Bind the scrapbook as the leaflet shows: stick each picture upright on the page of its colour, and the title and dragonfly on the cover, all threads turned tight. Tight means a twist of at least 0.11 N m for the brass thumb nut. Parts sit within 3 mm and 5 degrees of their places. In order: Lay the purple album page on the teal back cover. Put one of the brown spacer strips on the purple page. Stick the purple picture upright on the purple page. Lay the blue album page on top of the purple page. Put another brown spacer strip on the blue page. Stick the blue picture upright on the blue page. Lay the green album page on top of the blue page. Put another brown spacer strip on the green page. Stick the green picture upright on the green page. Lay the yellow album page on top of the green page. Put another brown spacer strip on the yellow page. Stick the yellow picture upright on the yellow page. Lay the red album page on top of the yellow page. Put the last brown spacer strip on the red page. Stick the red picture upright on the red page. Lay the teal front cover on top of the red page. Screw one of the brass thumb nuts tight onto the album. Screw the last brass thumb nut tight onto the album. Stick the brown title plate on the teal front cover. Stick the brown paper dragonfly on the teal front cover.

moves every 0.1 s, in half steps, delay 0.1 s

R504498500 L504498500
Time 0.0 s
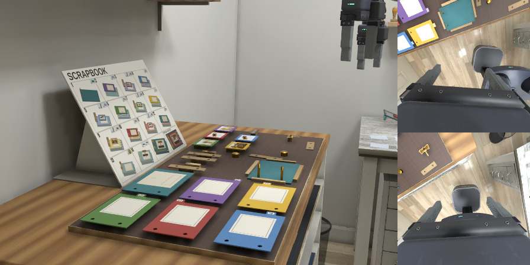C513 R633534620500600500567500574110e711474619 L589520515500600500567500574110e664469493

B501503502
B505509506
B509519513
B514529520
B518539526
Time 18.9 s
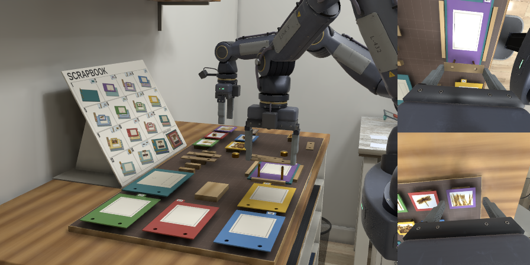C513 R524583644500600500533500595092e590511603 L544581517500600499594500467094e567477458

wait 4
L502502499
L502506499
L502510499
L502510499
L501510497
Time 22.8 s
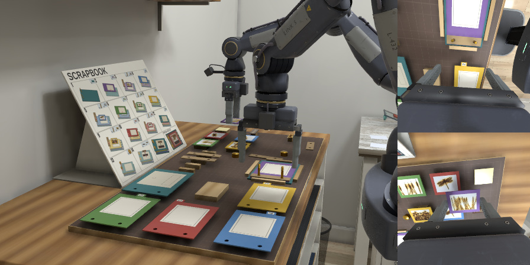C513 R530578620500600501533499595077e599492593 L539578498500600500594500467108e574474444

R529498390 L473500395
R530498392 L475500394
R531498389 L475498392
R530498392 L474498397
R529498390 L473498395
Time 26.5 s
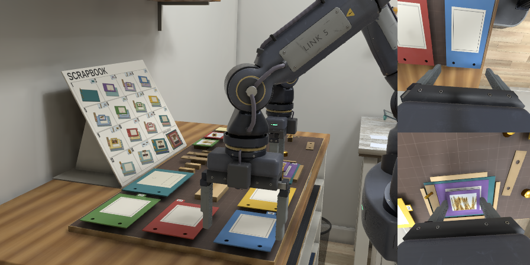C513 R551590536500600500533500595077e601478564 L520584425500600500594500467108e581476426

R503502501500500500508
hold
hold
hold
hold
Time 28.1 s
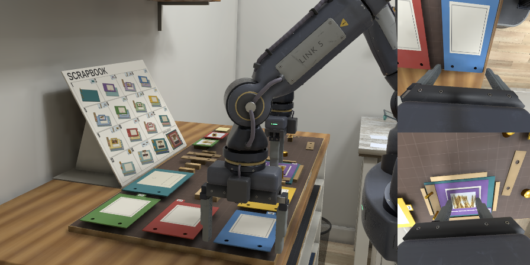C513 R551590536500600500533500595056e601478564 L520590425500600500594500467108e577478426

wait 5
R502502499 L503498501500500500490
R502504499
hold
hold
hold
hold
R503486501 L501478502
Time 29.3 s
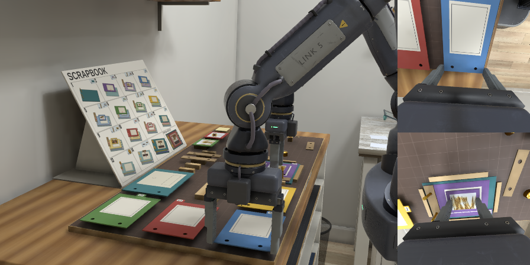C513 R551591536500600500533500595056e601478564 L520590425500600500594500467094e577478426

R501466504500500500536 L502458506
R498444524 L509442533
R496438548 L521444565
R489452578 L526460592
R488476598 L529480606
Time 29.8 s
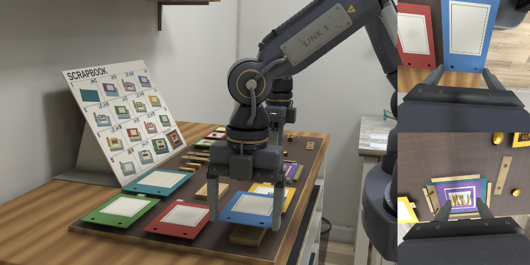C513 R550580543500600500533500595075e609475569 L522579434500600500594500467094e585474428

R484492605 L530494608
R484496610 L531498612
R485498607 L532500609
R486500609 L533500611
R485500607 L531498612
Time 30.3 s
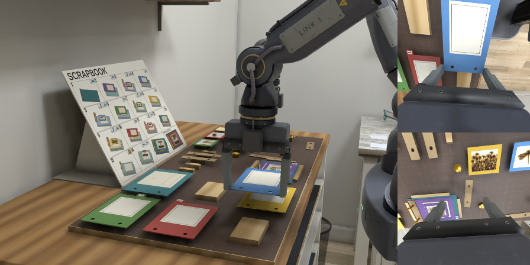C513 R545578570500600500533500595092e611477579 L529578462500600499594500467094e584473432

R486500609 L532498614
R485500607 L531498610
R484500605 L531500610
R484502603 L531500610
R486506598 L531500612
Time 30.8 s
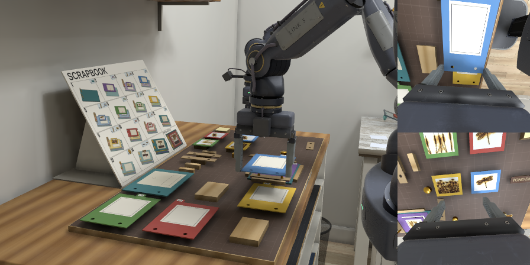C513 R541579598500600500533500595092e608482587 L537578491500600499594500467094e575474443

R492518567 L532498608
R497526533 L530500602
R499518509 L522512575
R501506502 L515520548
L507516519
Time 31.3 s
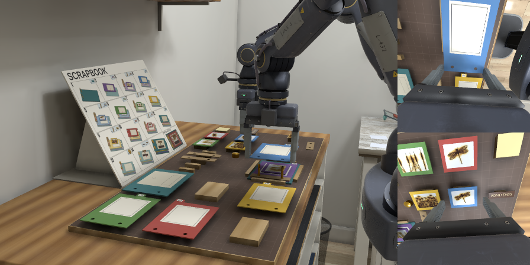C513 R539583610500600500533500595092e605486591 L544580516500600499594499467094e567477457

hold
hold
hold
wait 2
R501498497
R501498496 L501498497
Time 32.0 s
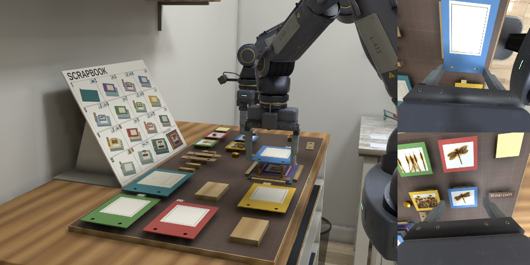C513 R539583610500600500533500595092e605486591 L544581517500600500594500467094e567477458

hold
L501500497
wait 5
L501502497
L501506497
L502508499
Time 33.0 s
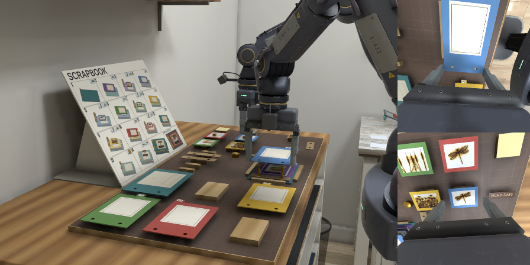C513 R539583610500600500533500595092e605486591 L544582517500600500594500467094e566477458

L502510499
L502510499
L501510497
hold
hold
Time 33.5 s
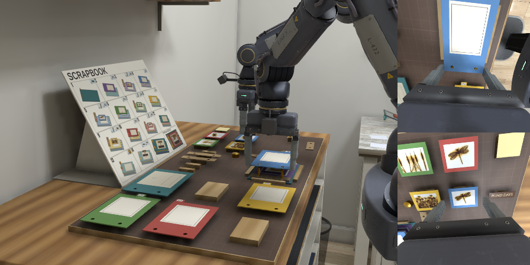C513 R539583610500600500533500595092e605486591 L544585517500600500594500467094e565478459

hold
L502508499
L502518499
L502524499
L502524499
L501518497
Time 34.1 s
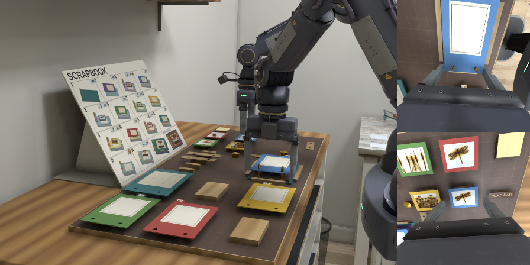C513 R539583610500600500533500595092e605486591 L544589517500600500594500467094e563479461

L501510497501500502510
L501504497501500502509
L502502499500500500500
hold
hold
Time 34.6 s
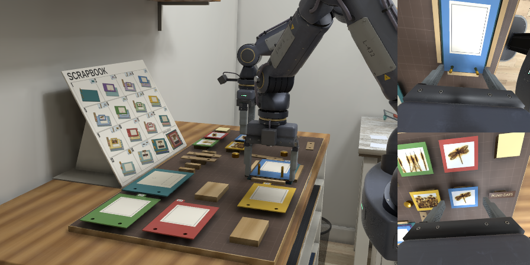C513 R539583610500600500533500595092e605486591 L544591517500600500594500467103e563480462

hold
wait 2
L502482499
L500464500500500500505
L488446515
L472440533
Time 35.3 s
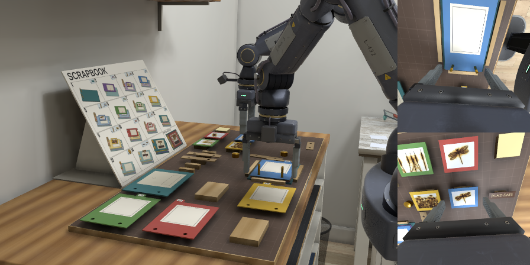C513 R539583610500600500533500595092e605486591 L544586517500600500594500467103e565478460

L453454553
L441476568
L434492577
L432496577
L432498577
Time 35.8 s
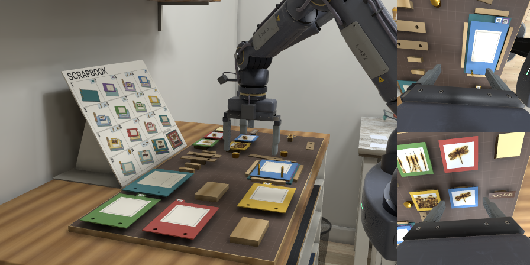C513 R539583610500600500533500595092e605486591 L530578533501600499594499467108e557485471

L434500577
L434500577
L433500575
L434504572
L442512565
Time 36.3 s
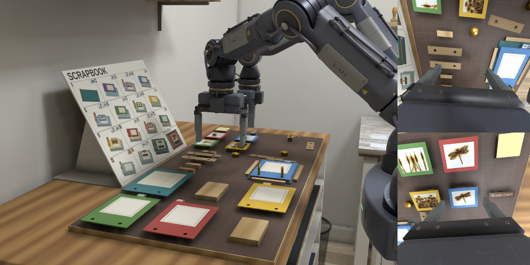C513 R539583610500600500533500595092e605486591 L512578554501600499594499467108e550502490

L462522541
L483526519
L494516502
L499506498
hold
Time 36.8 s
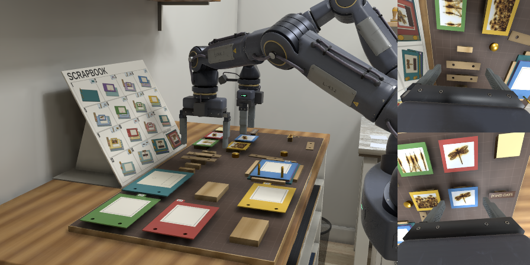C513 R539583610500600500533500595092e605486591 L505583561500600499594499467108e548510497

hold
hold
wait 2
L501508497
L502518499
L501524497
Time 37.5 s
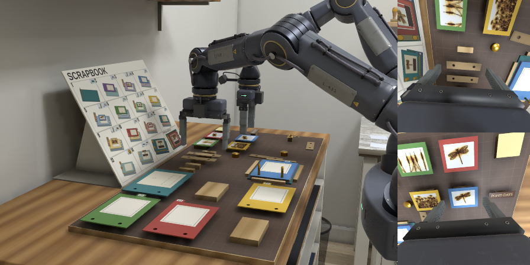C513 R539583610500600500533500595092e605486591 L505585561500600500594500467108e548511497

L501524497
L501518497
L501510497500500500480
L501504497
L501502497
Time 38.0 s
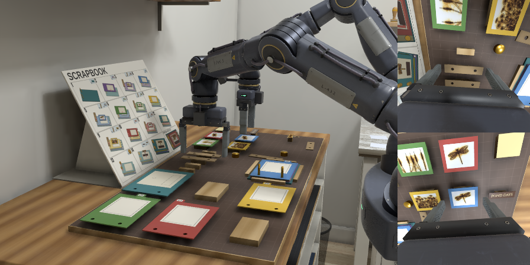C513 R539583610500600500533500595092e605486591 L505590562500600500594500467101e547512498

hold
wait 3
L503480497501500502490
L506460494
L525444474
L547446452e511434441
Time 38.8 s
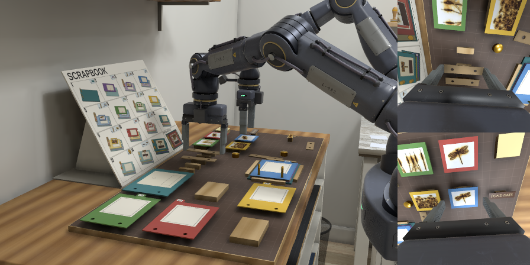C513 R539583610500600500533500595092e605486591 L506585561499600500594501467094e548507495

L564458429e515422423
L572480417e522426420
L578494415
L578498415
L577498413
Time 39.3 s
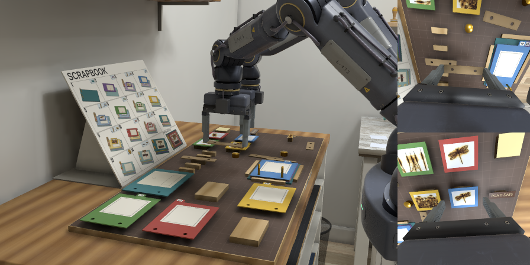C513 R539583610500600500533500595092e605486591 L523578543499600500594501467094e555488475

L577500413
L577500418
L574502421499498498500
L555510440
L535518462
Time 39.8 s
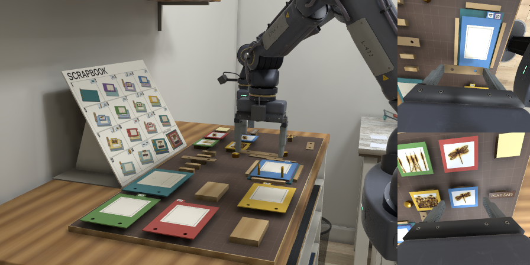C513 R539583610500600500533500595092e605486591 L541579522499600500595501468094e566478459

L516514484
hold
hold
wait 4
L504502499
L504506499
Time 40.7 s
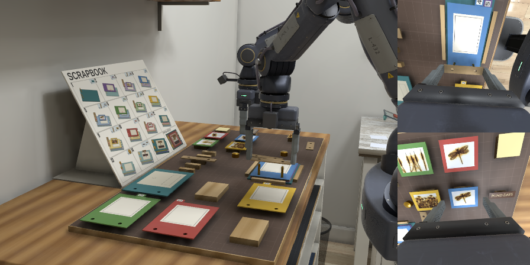C513 R539583610500600500533500595092e605486591 L544581519500600500595500468094e566477458

L501510497
L501510497
L501510497
L502508499
hold
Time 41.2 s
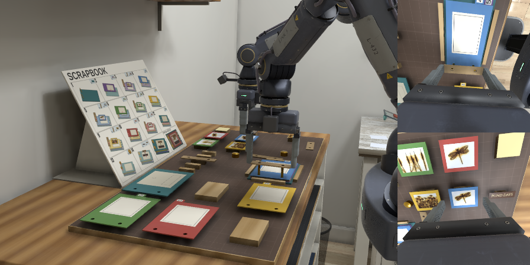C513 R539583610500600500533500595092e605486591 L545584518500600500595500468094e565478459

hold
hold
R501508497 L501508497
R502518499 L501518497
R502526499 L501522497
R502524499 L502522499
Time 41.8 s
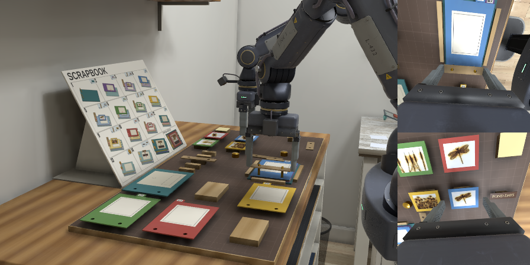C513 R539586610500600500533500595092e604487591 L545587518500600500595500468094e564479461

R504516499 L502516499
R502508499500500500479 L501510497500500500510
R501504497 L501504497500500500508
R501502497 L502502499
L502500499
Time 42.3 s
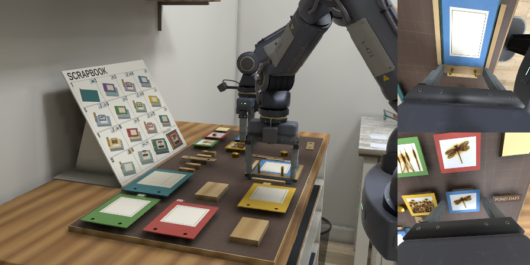C513 R539589610500600500533500595078e603488592 L545590518500600500595500468094e563480462

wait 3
R502500499500500500490
hold
hold
R501482497 L502480499
R504462492 L496460495500500500505
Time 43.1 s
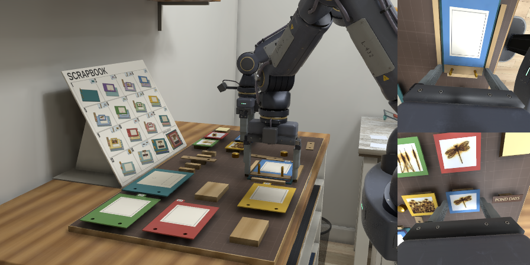C513 R539589610500600500533500595077e603488592 L545590518500600499595500468102e563480462

R507446466 L477444478
R513448434 L455446457
R514464408 L434462441
R516482395 L422482430
R516494390 L416494426
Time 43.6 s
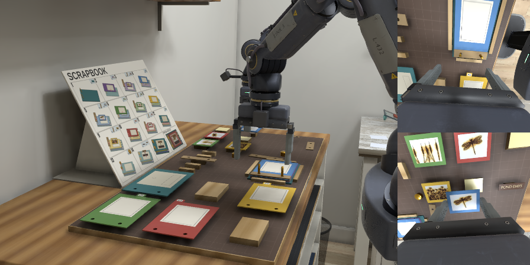C513 R541579596500600500533500595077e609480585 L534579510500600500595500468107e566478451

R519496391 L416498426
R520498389 L416498426
R519498391 L419500427
R519500391 L418500425
R519500393 L419498427501500502500
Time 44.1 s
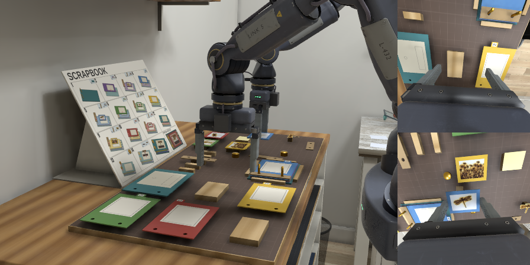C513 R546578568500600500533500595077e610476576 L512578491501600500595499468107e562481444

R518498390 L416498426
R519500391e487496469 L417500428
R516508403 L418500429
R515518418 L417498428
R510528450 L417498428
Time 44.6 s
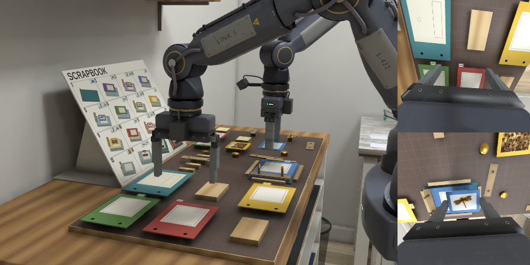C513 R550580541500600500533500594077e607475567 L490578472500600500595500467107e554489439

R506534481 L420498429
R504524499 L420498429
L420498429
L423504432
L429510438
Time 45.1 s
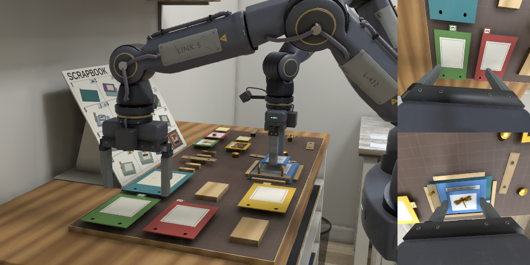C513 R551585536500600500533500595077e604476565 L468578453500600500595500467107e542503438

L454522459
L479528482
L496520495
hold
L503498501
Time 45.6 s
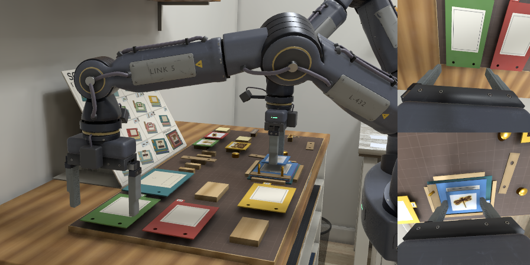C513 R551585536500600500533500595077e604476565 L460584445500600500595500468107e537511438

hold
hold
hold
L504498505
R503500503 L504496505
hold
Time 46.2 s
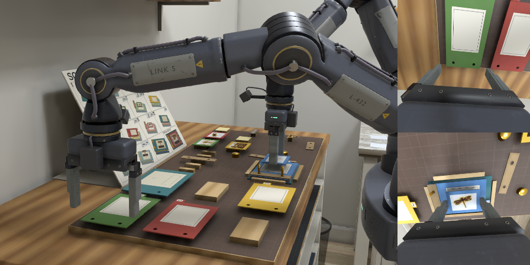C513 R551585536500600500533500595077e604476565 L460584446500600500595500468107e537511438

hold
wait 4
R502508499
R501516497
R501520497
R502518499
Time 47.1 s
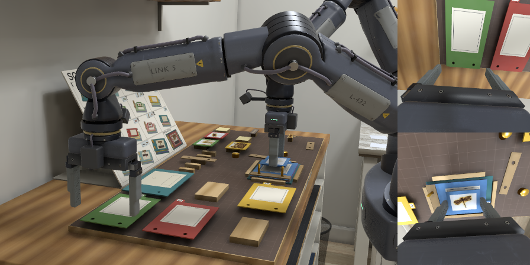C513 R551587536501600500533500595077e602477564 L460584446500600500595500468107e537511438

R502512499
R503506501501500502510
R503502501501500502508
hold
hold
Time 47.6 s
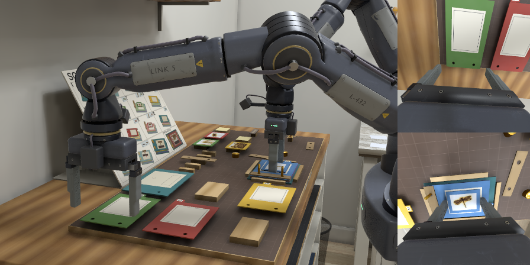C513 R551590536500600500533500595087e601478564 L460584446500600500595500468107e537511438

R503498501
R503490501
R503480501500500500471 L503500501
R503482501 L503508501
R503490501 L503520501
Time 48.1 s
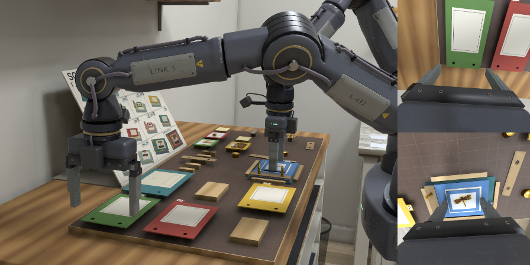C513 R551588536500600500533500595064e603477564 L460584446500600500595500468107e537511438

R502500499 L502526499
R502504499 L502524499
R503508501 L500514500500502500500
R503510501 L503508501500502500481
R503512501 L503504501500500500500
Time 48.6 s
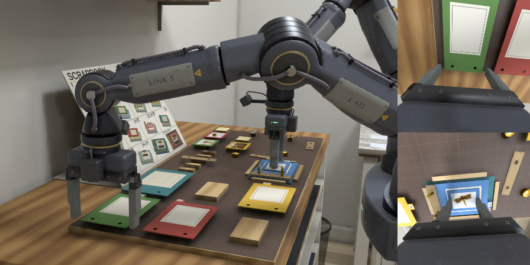C513 R551588536500600500533500595056e602477564 L459589445500600500594500467107e536513438

R503512501 L503502501
hold
hold
L503498501
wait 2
L503498501500500500490
hold
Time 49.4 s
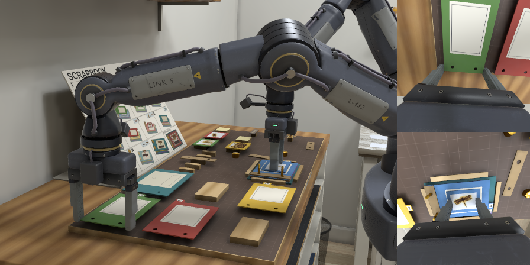C513 R551590536500600500533500595056e601478564 L460590446500600500594500467094e536514438

hold
R503488503 L503478501
R502470506500500500478 L508456506
R502450525500502500500 L530440525
R505442549500506500500 L557442548
R504452577500508500500 L578458566
R504474594500510500500 L589480572
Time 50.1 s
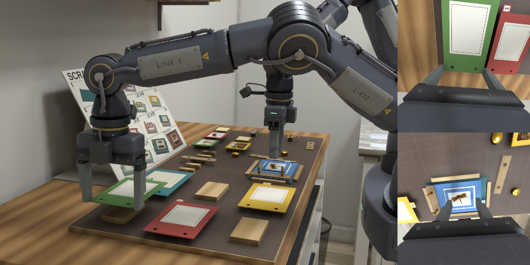C513 R551580543500600500535500594054e610474569 L467579452500600500594500467094e544500438

R505490602500510500500 L591494578
R505494602500510500500 L591496578
R505496602500510500500 L593498577
R505498598500510500500 L593498577
R505504573500508500500 L591498576
